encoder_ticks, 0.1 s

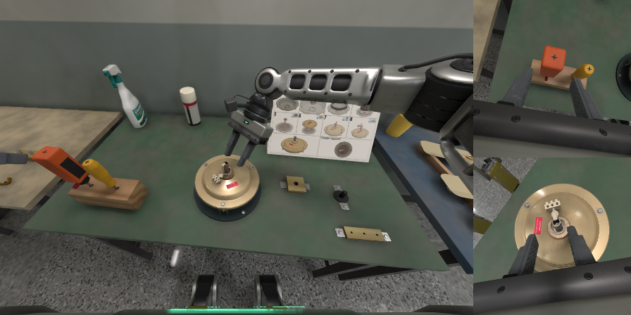R joints 92 21 -102 81 128 -72 98, 419 5 156, -38 41 -83, 74 67 0, 44. L joints 99 121 -84 129 -86 65 1, 322 456 266, 62 -7 -78, -11 -99 0, 56. Torso joints 385. Base. Head 0 49. Camera 119 0 495, 66 0 -75, 0 -100 0
3093,2292,884,2969,3505,1234,3158,44,3173,3428,1096,3511,1071,2792,2063,56,385,0,0,2048,2047,2601

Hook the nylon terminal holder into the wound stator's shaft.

3146,2390,865,3085,3506,1282,3248,70,3173,3428,1098,3511,1071,2793,2063,56,384,0,0,2048,2048,2599
